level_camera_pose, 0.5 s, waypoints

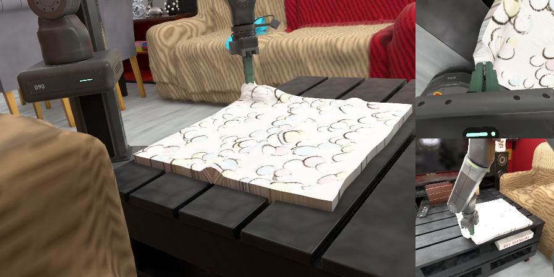R 86 258 1144, 1 100 -5, 13 -5 -99, 3. Camera 804, -4 34 94, 99 13 0
R522564536501600495513495401003

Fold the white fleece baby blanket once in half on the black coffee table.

R508543521500600496487496401006
